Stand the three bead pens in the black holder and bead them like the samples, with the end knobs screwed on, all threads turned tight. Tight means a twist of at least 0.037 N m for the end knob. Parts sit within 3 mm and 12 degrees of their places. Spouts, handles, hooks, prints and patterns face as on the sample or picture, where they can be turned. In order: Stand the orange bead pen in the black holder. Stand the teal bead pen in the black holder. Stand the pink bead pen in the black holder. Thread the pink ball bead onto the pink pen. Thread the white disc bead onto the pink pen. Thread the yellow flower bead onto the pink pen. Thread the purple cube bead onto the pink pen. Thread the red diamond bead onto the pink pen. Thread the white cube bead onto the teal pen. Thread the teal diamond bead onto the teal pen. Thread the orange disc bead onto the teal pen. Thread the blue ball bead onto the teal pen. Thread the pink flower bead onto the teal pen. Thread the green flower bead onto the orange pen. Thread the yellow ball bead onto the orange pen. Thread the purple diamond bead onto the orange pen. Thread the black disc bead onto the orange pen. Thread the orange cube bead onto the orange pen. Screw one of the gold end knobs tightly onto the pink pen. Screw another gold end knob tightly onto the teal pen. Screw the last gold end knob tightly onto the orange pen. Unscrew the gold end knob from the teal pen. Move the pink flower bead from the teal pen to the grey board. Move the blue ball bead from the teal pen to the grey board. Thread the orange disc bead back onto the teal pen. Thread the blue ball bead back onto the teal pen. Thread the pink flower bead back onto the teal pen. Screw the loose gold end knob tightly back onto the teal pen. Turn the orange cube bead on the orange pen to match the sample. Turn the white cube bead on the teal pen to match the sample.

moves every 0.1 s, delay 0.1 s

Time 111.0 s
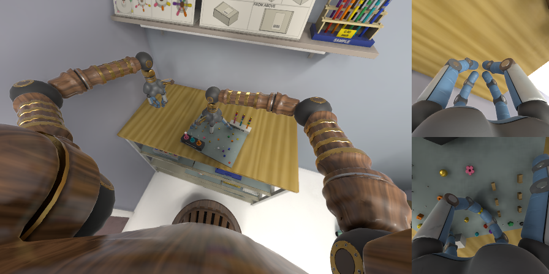C557 R510687386500600500502500600004t500488663i632500668m500512663r367500668e597591333 L425661418500600500587500451019t500520679i520500679m500481679r481500679e367574332

hold
hold
hold
Rm500497498r498500498
Rt500501499m500499499r499500499
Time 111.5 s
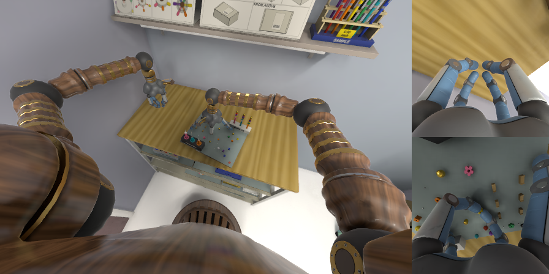C557 R510687387500600500502500600004t500488663i632500668m500512663r366500668e597591334 L425661419500600500587500451019t500520679i520500679m500481679r481500679e367574333

Rt500499500m500501500r499500500
Rt500498500m500501500
Rt500497500m500502500
Rt500497500m500503500r501500501
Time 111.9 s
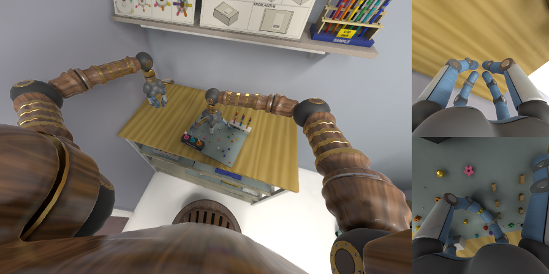C557 R510687387500600500502500600007t500486663i633500668m500513664r365499667e597591334 L425661419500600500587500451019t500520679i520500679m500481679r481500679e367574333

Rt500495500i502500499m500506500r500501500
Rt500491500i507500495m500510500r495501496
Ri509500493r491501492
Ri512500490m500505500r489500491
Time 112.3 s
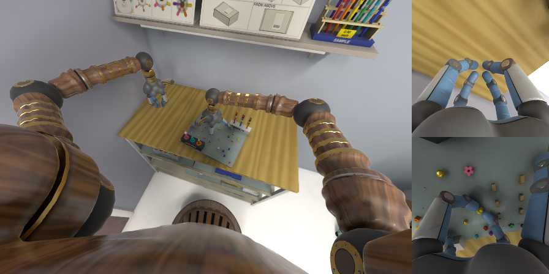C557 R510688387500600500502500600024t500478663i638500664m500521663r362500664e597592333 L425661419500600500587500451019t500520679i520500679m500481679r481500679e367574333

Ri508500493r491500493
Rr496500496
hold
R501499498
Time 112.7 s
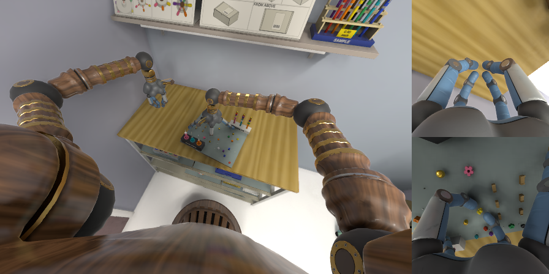C557 R510688386500600500502500600027t500477663i646500658m500523663r357500660e597592333 L425661419500600500587500451019t500520679i520500679m500481679r481500679e367574333

Rr495500496
R501499497r495500496
R500499495
R500499495
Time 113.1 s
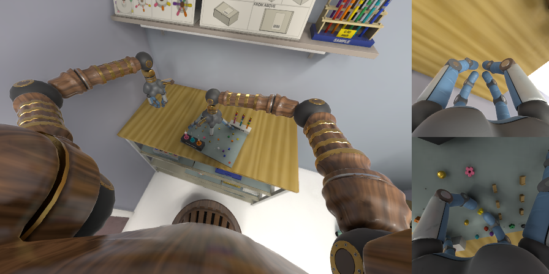C557 R510688385500600500502500600027t500477663i646500657m500523663r355500658e598592333 L425661419500600500587500451019t500520679i520500679m500481679r481500679e367574333

R501498495
R501498494
R501498493
R501498492
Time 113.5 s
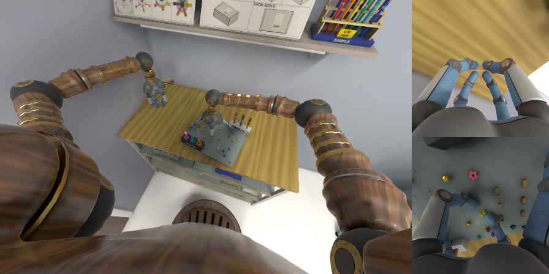C557 R510687383500600500502500600027t500477663i646500657m500523663r354500657e599592333 L425661419500600500587500451019t500520679i520500679m500481679r481500679e367574333

R500497493
R500495495
R501493498
R501491501e497494503
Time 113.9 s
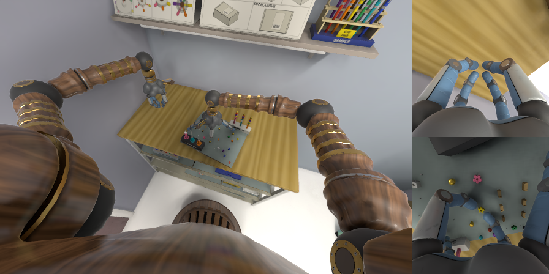C557 R510685382500600500502500600027t500477663i646500657m500523663r354500657e600591333 L425661419500600500587500451019t500520679i520500679m500481679r481500679e367574333

R501491503t500503500m500497500
R502492503t500502499i498500502m500496498r501500501
R502494503t500502500i501500500m500498500r501500500
Rt500501500m500499500r501500500
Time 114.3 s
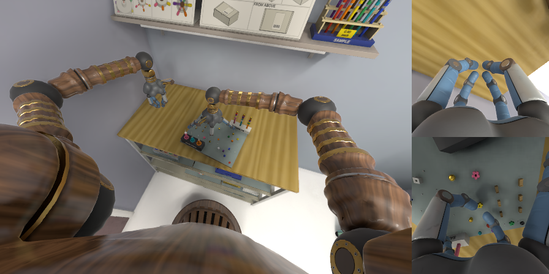C557 R510682383499600500502500600022t500479663i645500658m500520663r355500658e600589333 L425661419500600500587500451019t500520679i520500679m500481679r481500679e367574333

R501498500r499500499
R501499499
hold
hold
hold
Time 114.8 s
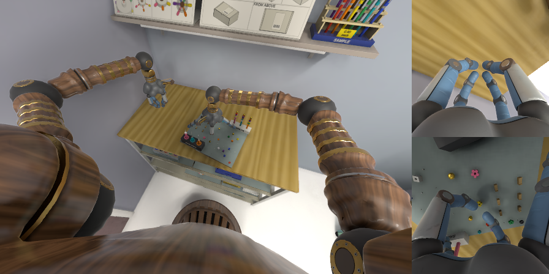C557 R510682384500600500502500600021t500479663i647500657m500520663r353500657e600589333 L425661419500600500587500451019t500520679i520500679m500481679r481500679e367574333

R501495499500504500500
R501492499500510500500
R501494498500519500500
R500498497500528500500e497504500
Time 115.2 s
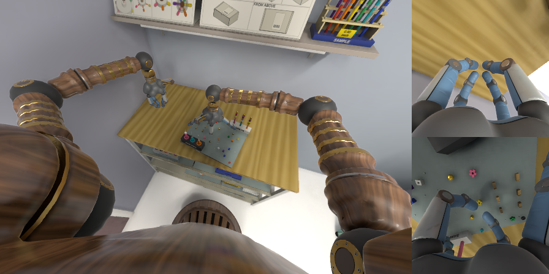C557 R510680384500600500518500598021t500479663i647500657m500520663r353500657e600589333 L425661419500600500587500451019t500520679i520500679m500481679r481500679e367574333

R500499497500533500500
R500499498500534500500
R501500497500532500500e497507499
R501500498501528500500
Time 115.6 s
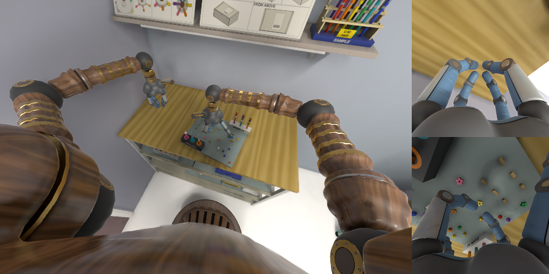C557 R510680383500600500564500576021t500479663i647500657m500520663r353500657e600592332 L425661419500600500587500451019t500520679i520500679m500481679r481500679e367574333

R501502498501520500500
R500506498500511500500
R500505498500505500500
hold
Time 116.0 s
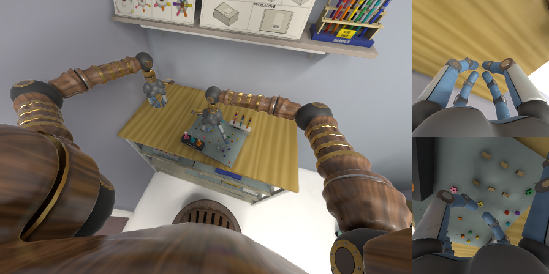C557 R510682383500600500579500561021t500479663i647500657m500520663r353500657e600595331 L425661419500600500587500451019t500520679i520500679m500481679r481500679e367574333

R501499499
hold
R501500499
R501505499
R501510499
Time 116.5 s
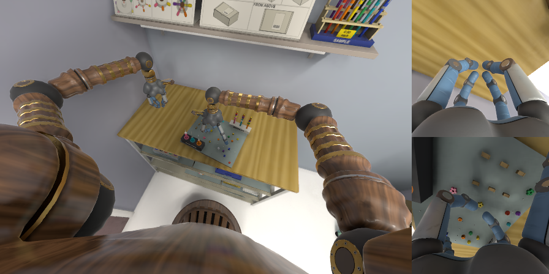C557 R510683383500600500579500561021t500479663i647500657m500520663r353500657e600595331 L425661419500600500587500451019t500520679i520500679m500481679r481500679e367574333

R501511499
R501508499t500503500m500497500e496502501
R501504499500500500500t500505500m500495500
R501501499t500505500m500494500
